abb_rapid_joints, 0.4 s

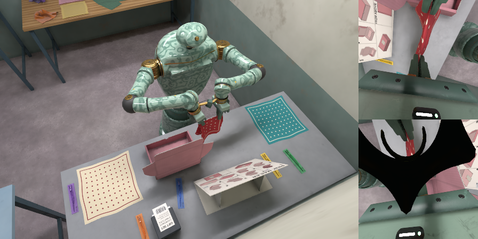R joints 112 41 -83 109 -108 92 -50, 502 -91 1065, 19 35 -92, 98 0 21, 3. L joints 110 14 -79 94 131 -124 33, 499 14 1062, 21 -2 -98, -98 1 -21, 4. Torso joints 266. Base. Camera 1018 -457 2039, -50 22 -84, 39 92 1
T_ROB_R: MoveAbsJ [111.9,40.6,-83.4,108.6,-107.8,91.6,-49.9], vmax, fine, tool0;
T_ROB_R: g_MoveTo 2.6;
T_ROB_L: MoveAbsJ [109.8,13.8,-78.9,94.4,131.3,-123.7,32.6], vmax, fine, tool0;
T_ROB_L: g_MoveTo 3.7;
Set_torso [265.6];
Set_base [0.0,0.0,0.0];

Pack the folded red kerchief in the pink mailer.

T_ROB_R: MoveAbsJ [111.8,40.7,-83.3,108.6,-107.8,91.5,-50.1], vmax, fine, tool0;
T_ROB_R: g_MoveTo 1.1;
T_ROB_L: MoveAbsJ [109.8,13.7,-79.0,94.3,131.4,-123.7,32.6], vmax, fine, tool0;
T_ROB_L: g_MoveTo 6.2;
Set_base [0.0,-76.8,0.2];
